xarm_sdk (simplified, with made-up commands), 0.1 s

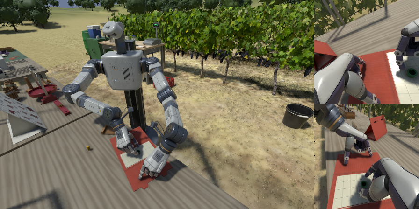R 643 185 36, -6 51 -86, 99 14 1, 19, tips 16 23 124, 15 70 125, 7 42 70, -10 40 62, -22 40 56. L 736 257 20, -18 -24 -95, -81 59 1, 71, tips 15 13 123, 15 -104 124, 6 -43 74, -10 -40 66, -21 -39 59. Base. Camera 1127 349 612, -84 -8 -53, -7 100 -5
right.set_servo_cartesian([643.5, 185.0, 36.0, 179.2, -30.9, 98.2])
right.set_gripper_position(166)
right.move_thumb(15.5, 22.6, 124.2)
right.move_index(15.4, 70.3, 125.4)
right.move_middle(6.7, 42.5, 69.9)
right.move_ring(-10.1, 39.8, 62.2)
right.move_little(-22.3, 40.2, 55.6)
left.set_servo_cartesian([735.9, 256.6, 19.6, 179.7, -17.4, -126.2])
left.set_gripper_position(630)
left.move_thumb(14.8, 12.6, 122.8)
left.move_index(14.8, -103.9, 124.3)
left.move_middle(6.2, -43.3, 73.8)
left.move_ring(-9.7, -40.2, 65.7)
left.move_little(-21.4, -39.2, 59.5)
base.move(0.0, 0.0, 0.0)

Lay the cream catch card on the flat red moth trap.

right.set_servo_cartesian([643.2, 172.3, 49.0, 179.2, -30.9, 96.7])
right.set_gripper_position(173)
right.move_thumb(15.1, 22.3, 124.2)
right.move_index(15.4, 70.6, 125.4)
right.move_middle(5.8, 43.0, 73.6)
right.move_ring(-9.4, 39.4, 63.7)
right.move_little(-21.3, 40.2, 57.3)
left.set_servo_cartesian([735.9, 256.6, 12.6, 179.7, -17.4, -126.2])
left.set_gripper_position(627)
left.move_thumb(14.9, 12.7, 123.2)
left.move_index(14.8, -105.7, 124.2)
left.move_middle(5.9, -43.4, 73.1)
left.move_little(-20.9, -39.7, 58.8)
